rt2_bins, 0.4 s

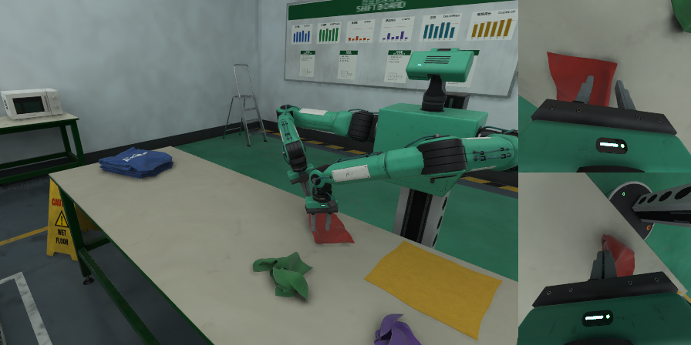R 302 -359 894, -25 20 -95, -73 60 32, 2. L 446 -195 855, -3 3 -100, 70 -71 -4, 42. Base. Camera 1298 297 1459, -67 -64 -37, -69 72 0

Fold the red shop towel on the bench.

0 128 128 128 128 128 128 255 130 124 123 123 125 123 138 128 128 128
